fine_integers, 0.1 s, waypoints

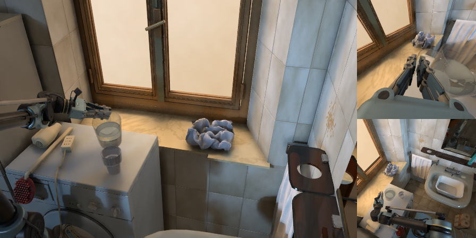R 783 -111 153, 52 -76 -39, -85 -45 -26, 10. Camera -267 -734 880, 81 22 -55, 25 -97 -1
78272,-11131,15347,19086,-13816,14637,976

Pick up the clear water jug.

77283,-11626,16795,18852,-14678,15594,0
